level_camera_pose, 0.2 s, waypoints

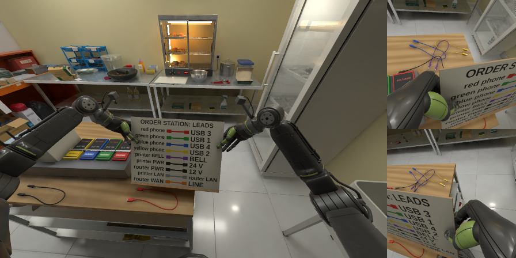R 109 397 380, -69 65 -31, 9 50 86, 0, tips 15 37 123, 21 49 125, 5 50 124, -12 47 122, -27 49 109. L -247 402 414, 60 66 -45, -9 -50 -86, 0, tips 15 -36 124, 21 -48 125, 3 -48 124, -12 -48 122, -28 -49 109. Base. Head 4 39. Camera 629, 0 63 78, 100 0 0
R527599345431565469509550586000t500500500i500500500m500500500r500500500l500500500 L438601354560566455491450414000t500500500i500500500m500500500r500500500l500500500 B500500500 E500500

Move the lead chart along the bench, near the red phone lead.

R520608346430565472513550585000t501528487i498478488m500494497r500499500 L433610361557567452487450414000t503468484i498523487m501507497r501505497 B500500499
